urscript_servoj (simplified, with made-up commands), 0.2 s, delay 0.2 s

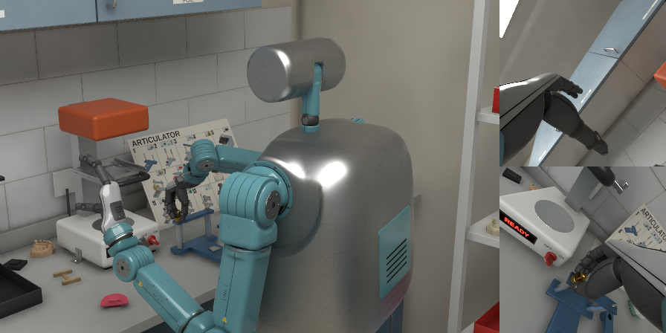R joints 59 32 -57 104 27 -95 69, 542 -180 1018, 0 0 -100, 96 -29 0, 17, tips 14 32 124, 24 64 125, 7 63 125. L joints 4 7 -2 119 2 21 -1, 497 217 1236, 97 -6 22, 23 8 -97, 96, tips 15 12 123, 21 -106 124, 4 -106 125. Torso joints 385. Base. Camera -610 1304 1735, 50 -81 -29, -85 -52 -1
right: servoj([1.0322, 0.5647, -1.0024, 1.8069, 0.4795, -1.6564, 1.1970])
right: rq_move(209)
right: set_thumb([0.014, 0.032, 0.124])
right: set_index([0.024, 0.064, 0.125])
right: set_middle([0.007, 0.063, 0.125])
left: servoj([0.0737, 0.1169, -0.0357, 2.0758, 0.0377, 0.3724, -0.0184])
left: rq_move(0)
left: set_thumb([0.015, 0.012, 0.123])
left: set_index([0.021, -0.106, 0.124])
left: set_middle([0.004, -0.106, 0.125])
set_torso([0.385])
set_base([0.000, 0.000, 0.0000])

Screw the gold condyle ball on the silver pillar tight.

right: servoj([1.0353, 0.5557, -1.0038, 1.8001, 0.4736, -1.6751, 1.2090])
right: rq_move(249)
right: set_thumb([0.015, 0.035, 0.123])
right: set_index([0.024, 0.063, 0.124])
right: set_middle([0.007, 0.062, 0.124])
left: servoj([0.0734, 0.1183, -0.0355, 2.0752, 0.0382, 0.3732, -0.0175])
set_base([0.000, 0.000, -0.0002])
